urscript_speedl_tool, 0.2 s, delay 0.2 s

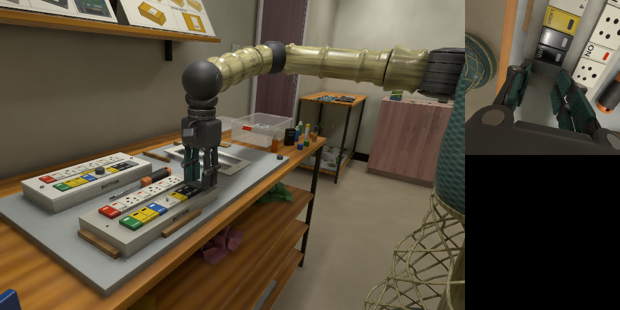R -63 286 621, 0 100 0, -85 0 53, 41. Base. Camera 1138, 2 34 94, 100 -5 0

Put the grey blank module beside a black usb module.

speedl(in_tool([0.001, -0.002, 0.005, 0.00, 0.00, 0.00]), a=5)
rq_move(185)
set_base([0.000, 0.000, 0.00])
